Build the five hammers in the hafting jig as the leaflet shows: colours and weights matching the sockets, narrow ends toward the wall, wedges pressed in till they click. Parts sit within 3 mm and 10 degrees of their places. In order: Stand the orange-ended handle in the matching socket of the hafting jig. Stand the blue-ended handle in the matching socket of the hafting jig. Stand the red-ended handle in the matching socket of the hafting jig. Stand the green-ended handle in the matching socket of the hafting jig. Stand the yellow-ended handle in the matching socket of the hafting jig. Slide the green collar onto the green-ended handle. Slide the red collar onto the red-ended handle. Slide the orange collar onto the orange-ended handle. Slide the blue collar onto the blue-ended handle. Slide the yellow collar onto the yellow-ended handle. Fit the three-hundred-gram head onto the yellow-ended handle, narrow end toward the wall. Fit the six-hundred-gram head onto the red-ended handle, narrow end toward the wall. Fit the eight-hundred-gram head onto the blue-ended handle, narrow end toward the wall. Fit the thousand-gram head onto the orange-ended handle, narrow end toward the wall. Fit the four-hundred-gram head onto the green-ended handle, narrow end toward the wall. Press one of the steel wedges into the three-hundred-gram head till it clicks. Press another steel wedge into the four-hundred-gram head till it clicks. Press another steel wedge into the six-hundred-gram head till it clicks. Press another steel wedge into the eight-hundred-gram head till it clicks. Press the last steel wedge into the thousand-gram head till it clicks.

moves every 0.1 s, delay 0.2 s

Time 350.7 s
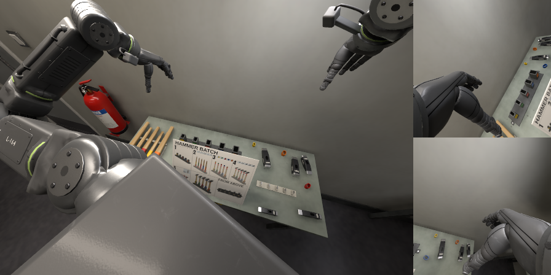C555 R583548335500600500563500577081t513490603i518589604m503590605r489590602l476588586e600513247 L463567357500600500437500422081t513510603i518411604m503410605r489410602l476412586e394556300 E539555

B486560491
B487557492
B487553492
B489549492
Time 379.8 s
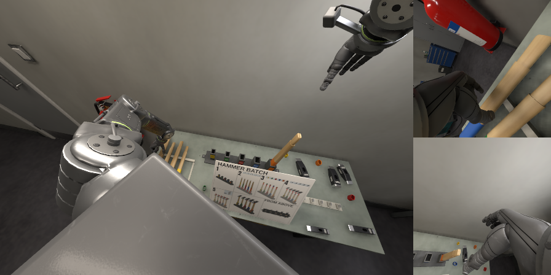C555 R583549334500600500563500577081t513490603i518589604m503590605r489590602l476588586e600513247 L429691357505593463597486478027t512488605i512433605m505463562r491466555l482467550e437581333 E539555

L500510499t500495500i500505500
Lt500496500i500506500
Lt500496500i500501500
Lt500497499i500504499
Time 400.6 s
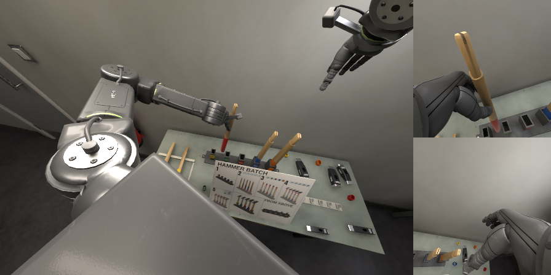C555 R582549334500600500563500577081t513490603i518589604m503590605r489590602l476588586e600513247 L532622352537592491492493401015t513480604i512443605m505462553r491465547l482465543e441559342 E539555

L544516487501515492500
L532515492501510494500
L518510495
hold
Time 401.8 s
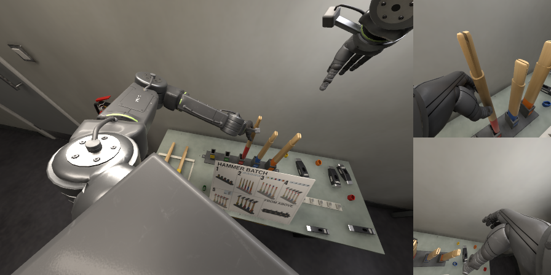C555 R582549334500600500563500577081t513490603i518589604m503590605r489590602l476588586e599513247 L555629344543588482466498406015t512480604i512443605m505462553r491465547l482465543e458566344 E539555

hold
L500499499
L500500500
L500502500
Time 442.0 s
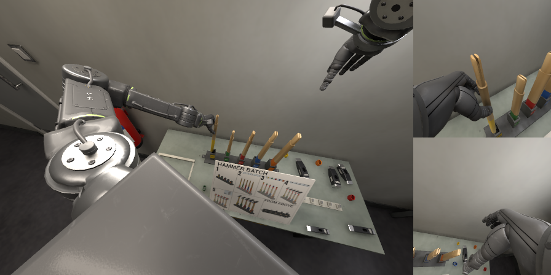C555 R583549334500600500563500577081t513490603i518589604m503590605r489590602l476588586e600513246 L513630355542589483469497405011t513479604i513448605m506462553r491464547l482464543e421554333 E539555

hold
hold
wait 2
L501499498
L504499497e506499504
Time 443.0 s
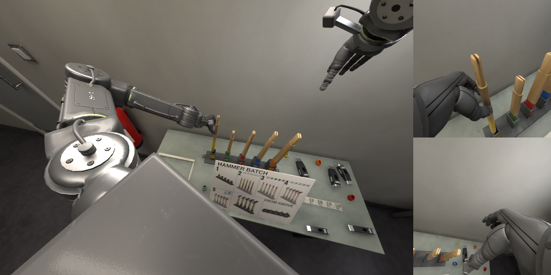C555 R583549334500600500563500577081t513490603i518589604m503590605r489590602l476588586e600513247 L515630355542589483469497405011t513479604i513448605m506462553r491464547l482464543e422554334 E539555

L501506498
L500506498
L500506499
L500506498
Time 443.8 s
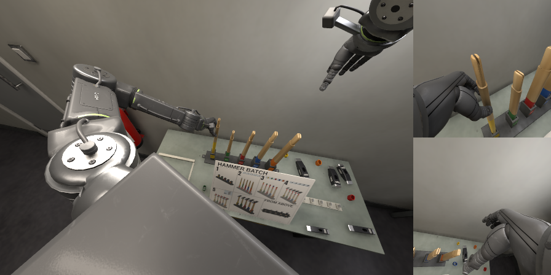C555 R583549334500600500563500577081t513490603i518589604m503590605r489590602l476588586e600513247 L515634354542589483469497405011t513479604i513448605m506462553r491464547l482464543e424556335 E539555

L498516499
L496526499
L496531498
L495533498
L496532498t502488497i502510497
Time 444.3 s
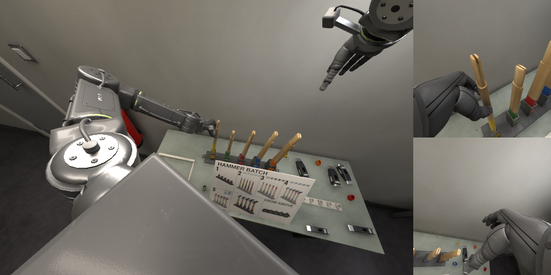C555 R583549334500600500563500577081t513490603i518589604m503590605r489590602l476588586e600513247 L515638355542589483469497405011t513479604i513448605m506462553r491464547l482464543e426558336 E539555

L497526498t501496499i501503499
L498519498t500501500i500499500
L499510498t500501500
L498504498t500502500i500499500
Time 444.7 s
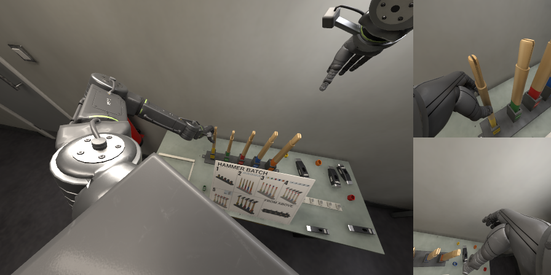C555 R583549334500600500563500577081t513490603i518589604m503590605r489590602l476588586e600513247 L513649354542589483469497405012t513479604i513448605m506462553r491464547l482464543e429564336 E539555

L494497500t500502500i500498500
L487493501t500504500i500494500m500500501r500501501l500501501
L480489503t500503500m500501505r500500503l501503502
L475487504t499500500m500502506r500501504l501503503
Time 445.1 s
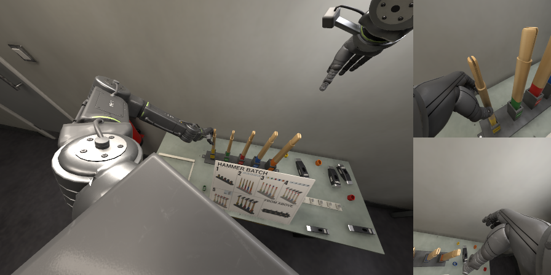C555 R583549334500600500563500577081t513490603i518589604m503590605r489590602l476588586e600513247 L513652354542589483469497405015t513481604i513446605m506462553r491464547l482464543e429565336 E539555

L476487504t500498500i500498500m499501506r500501502l500501504
L480489503t500498500m499500505r501502504l500500503
L488493501r500501504l500500502
Ll501501502
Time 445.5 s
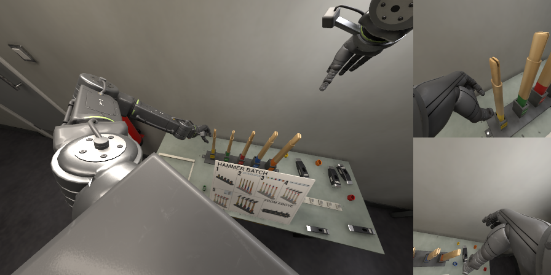C555 R583549334500600500563500578081t513490603i518589604m503590605r489590602l476588586e600513247 L505649356542589484469497405019t513483604i513440605m506464559r491465551l482467546e422561333 E539555

Lr500500502l500500501
Ll500500501
Ll500500501
hold
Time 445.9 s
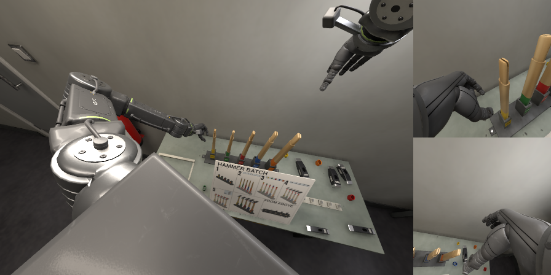C555 R583549334500600500563500577081t513490603i518589604m503590605r489590602l476588586e600513247 L502647357542589483469497405018t513482604i513439606m505464562r492466555l482468549e420559331 E539555

Lm500500501
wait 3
Lt500501500i500499500
Lt500507501i501492501m500499509
Lt500517501i502484501m499489528
Lt500524499i505477499m498463539
Lt500521498m500451531
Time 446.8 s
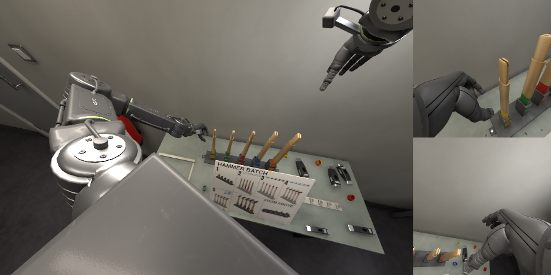C555 R583549334500600500563500577081t513490603i518589604m503590605r489590602l476588586e600513247 L502647357542589483469497405021t513484605i513436606m505464565r492466555l482468550e420559331 E539555

Li505489498m501461514
Li503495499m502479502
Lm501492499
hold
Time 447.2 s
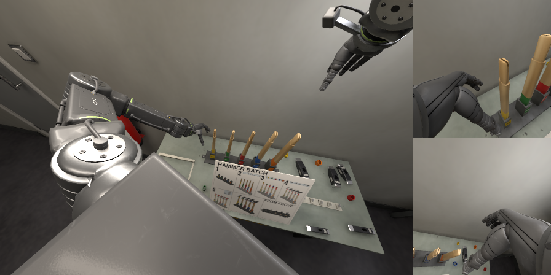C555 R583549334500600500563500577081t513490603i518589604m503590605r489590602l476588586e600513247 L502647357542589483469497405081t513510603i519412605m504415606r492466555l482468550e420559331 E539555

L499494497500501500500t500495501i500505501m500505499
L496483496501502501500t500490501i500511501m500511500
L488471491502505501500t500486501i500513501m500512500
L477462484503508502500t500488500i500511500m500512500
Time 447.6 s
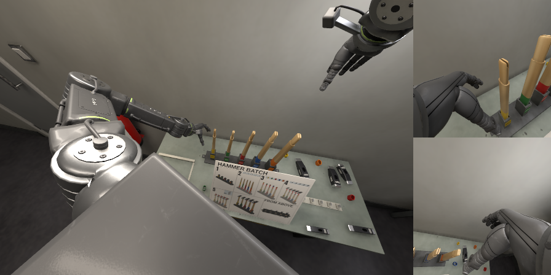C555 R583549334500600500563500577081t513490603i518589604m503590605r489590602l476588586e600513247 L502646356542589483469497405080t513507604i520415605m505414605r492466555l482468550e419559331 E539555

L466461476504511502500t500489500i500510500m500512500
L458465469505513503500t500488500i500510500m500512500
L456474465505516505500t500494500i500510500m500507500e461476452
L458484463504519507500t500496500i500505500m500505500e470476457
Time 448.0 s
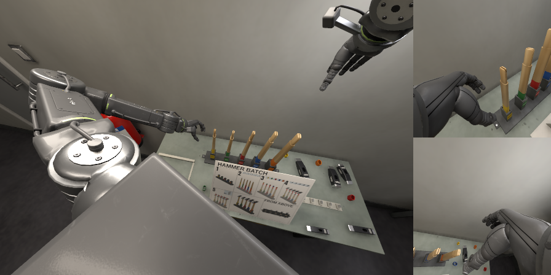C555 R583549334500600500563500578081t513490603i518589604m503590605r489590602l476588586e600513246 L493634351538591483460500408049t513492605i520430606m505430605r492466555l482468550e409552324 E539555

L467494466503521508500t500497500i500503500m500503500
L476502469501522508500t499500500m500501500
L486509473500523507500t500496499i500504499m500502499l500499500
L494515475499523507500t500498500i500501500m500501500
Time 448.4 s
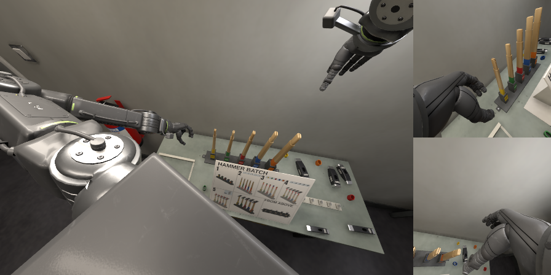C555 R583549335500600500563500577081t513490603i518589604m503590605r489590602l476588586e600513247 L480629340527594481441500419036t513486605i520437606m505437605r492466555l482468550e398544309 E539555

L501519477499523506500t500496500i500502500m500502500
L506523478498523506500t500499500i500499500m500500501l501500501
L511528479498523505500i500499500
L516533479497523504500t500501500
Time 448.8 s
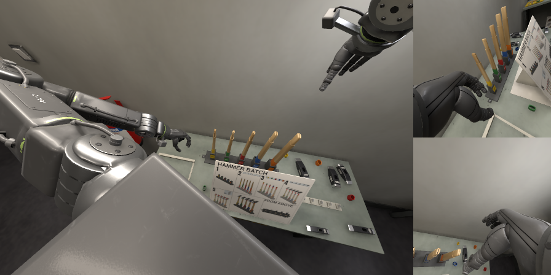C555 R583549335500600500563500577081t513490603i518589604m503590605r489590602l476588586e600513247 L477635332513596475422494438031t513483604i520439606m505439605r492466555l482467550e400540312 E539555

L520537479497523503500
L524541479497523502500
L527546478497523500500
L529550477497523498500
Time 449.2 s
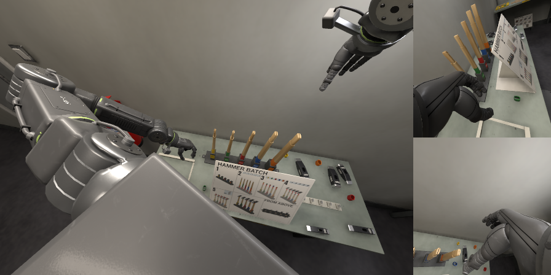C555 R583549335500600500563500577081t513490603i518589604m503590605r489590602l476588586e600513247 L482646325501595469408489462032t513483604i520438605m505438606r492466555l482467550e406548321 E539555

L530554477498522497500
L529555477499521496500
L527556477500521495500
L525557476501521494500
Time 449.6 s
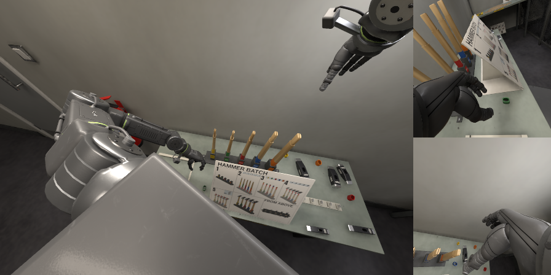C555 R583549334500600500563500577081t513490603i518589604m503590605r489590602l476588586e600513247 L491664318494594466401490488032t513483604i520438605m505438606r492466555l482467550e415568325 E539555

L521554478501521493500
L516548480502520494500
L510536485502518495500
L506524489503515497500
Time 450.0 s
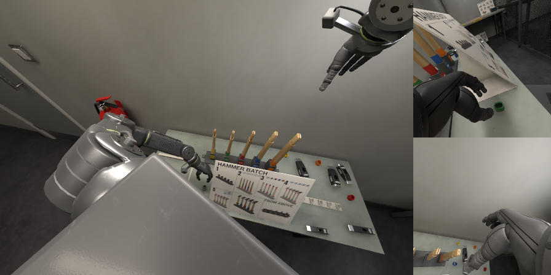C555 R583549334500600500563500577081t513490603i518589604m503590605r489590602l476588586e600513247 L499682311493594467401496510032t513483604i520438605m505438606r492466555l482467550e427588323 E539555

L502513493502511498500
hold
hold
hold
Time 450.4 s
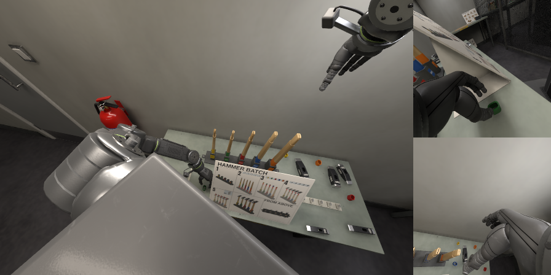C555 R583549335500600500563500577081t513490603i518589604m503590605r489590602l476588586e600513247 L501692307491595470404500528032t513483604i520438605m505438606r492466555l482467550e434598319 E539555

hold
hold
hold
L500500500
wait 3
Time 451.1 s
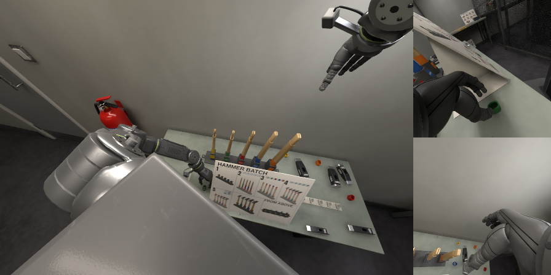C555 R583549335500600500563500577081t513490603i518589604m503590605r489590602l476588586e600513247 L501692307491595471405500530032t513483604i520438605m505438606r492466555l482467550e434598319 E539555

L498508497
L496517496500501501500t500497500i500503500m500504499
L495523494t500495500i500506500m500506499
L496521494m500506500
L497514494t500496500i500506500m500505500
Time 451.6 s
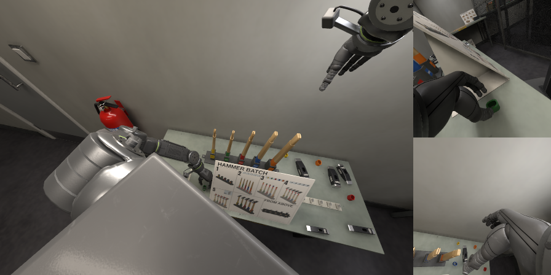C555 R583549335500600500563500577081t513490603i518589604m503590605r489590602l476588586e600513247 L501695306491595470405500530031t513483604i520439606m505439606r492466555l482467550e435599318 E539555

L499506497t500496500i500506500m500505500
Lt500496500i500506500m500505500
Lt500496500i500506500m500505500
Lt500498499i499502499m500501499
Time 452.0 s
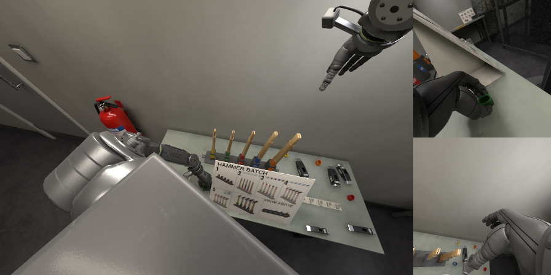C555 R583549335500600500563500577081t513490603i518589604m503590605r489590602l476588586e600513247 L500701305490595470405500531018t513477604i520447606m505446605r492466555l482467550e437603315 E539555

L500498499t501492498i499504498m500502498r500500499l500500499
L500488500t501487496i499505498m500504498r500500497l500500498e495492508
L499476502t501486496i499506498m500505498e489483514
L495462511i499507498m500506498l501500498e483473519
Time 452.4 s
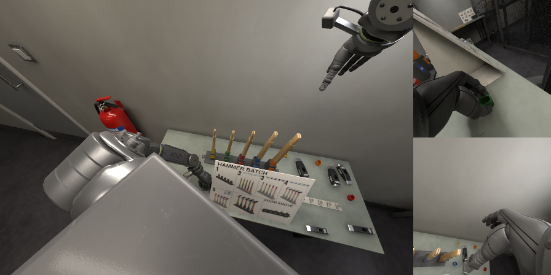C555 R583549335500600500563500577081t513490603i518589604m503590605r489590602l476588586e600513247 L500701305490595470405500531016t513477605i520449606m505448605r492466555l482467550e437603315 E539555

L492452520499501500500i499508498r500500498l501500498e479467520
L490444527499502500500r500500498e478462520
L491440529499503499500r500500498l500500498
L493437529499503499500
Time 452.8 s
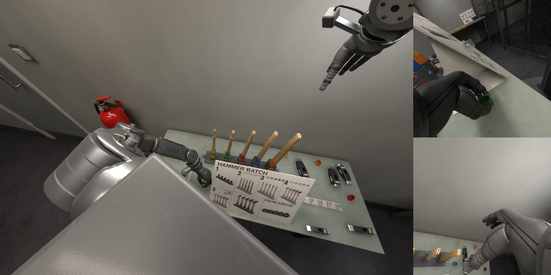C555 R583549335500600500563500577081t513490603i518589604m503590605r489590602l476588586e600513247 L499692307490595471405499531014t512475604i520449606m505448605r492466553l483467548e432595321 E539555

L496436528499503499500t502487496r500500498l500500498
L501435527499503499500
L504434525499502499500
L509434523500501498500t503487496i498507497r500499498l500499499
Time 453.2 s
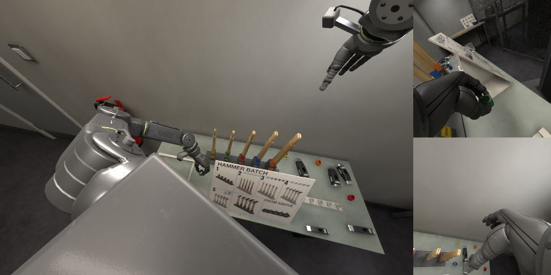C555 R583549334500600500563500577081t513490603i518589604m503590605r489590602l476588586e600513247 L496669319490595471406501534014t512475604i521450606m505448605r492467550l482467545e424581326 E539555

L514434521500501498500
L520435519500500498500
L526437518500499498500
L534441517500497498500r499499499l500499499e513491512
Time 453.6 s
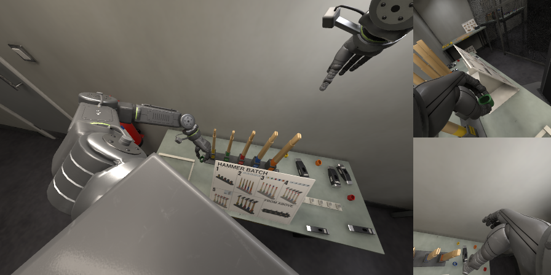C555 R583549334500600500563500577081t513490603i518589604m503590605r489590602l476588586e600513247 L498647327491595471407502536014t513475604i520449605m505448605r492466548l482466544e420570328 E539555

L541446517500496498500
L549454519500495499500
L554464522500494500500
L556477526500493502500
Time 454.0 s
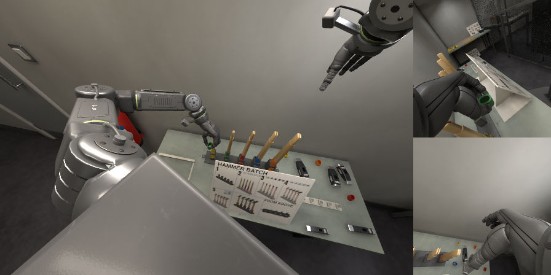C555 R583549334500600500563500577081t513490603i518589604m503590605r489590602l476588586e600513247 L509627334494596471406504534014t513475604i520449605m505448605r491465547l482465543e423567332 E539555

L553489529500493503500
L542500527500493503500
L530506522500495503500
L516507513
